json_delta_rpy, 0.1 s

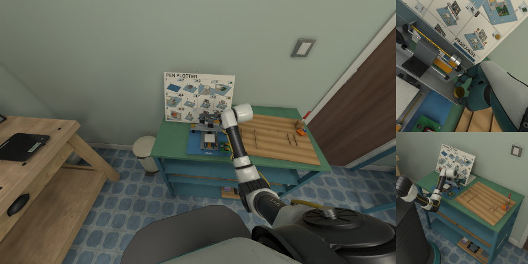R 550 -329 77, -1 0 -100, 96 -27 -1, 3, tips 5 35 124, 25 61 125, 7 44 80, -10 41 71, -21 39 63. Base. Head -15 48. Camera 82 -24 655, 62 -17 -76, -26 -97 1

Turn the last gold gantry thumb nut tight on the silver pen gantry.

{"arm": {"grip": 0.00, "thumb": {"thumb_x": 1.7, "thumb_y": -0.1, "thumb_z": -0.3}, "index": {"index_x": -1.4, "index_y": 0.6, "index_z": 0.1}}}
